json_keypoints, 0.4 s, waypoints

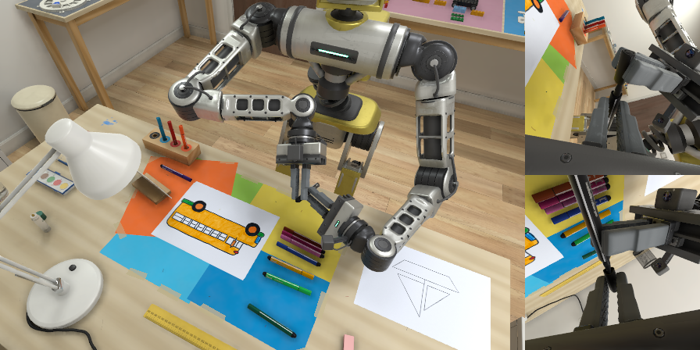R 394 44 182, 74 31 -60, -9 93 37, 12. L 356 62 149, -45 -89 -5, -47 19 86, 11. Base. Camera 840 168 777, -59 -29 -75, -44 90 -1
{"right": {"points": [305.9, 6.3, 253.6, 395.9, 28.9, 175.8, 392.9, 58.2, 187.4]}, "left": {"points": [410.1, 169.2, 154.7, 348.7, 65.1, 162.2, 363.3, 59.2, 135.4]}, "base": [0.0, 0.0, 0.000]}

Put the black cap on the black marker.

{"right": {"points": [305.8, 6.3, 253.6, 395.3, 34.4, 178.0, 393.4, 52.9, 185.3]}, "left": {"points": [418.7, 168.4, 159.5, 360.1, 63.2, 162.2, 369.6, 59.4, 144.8]}}
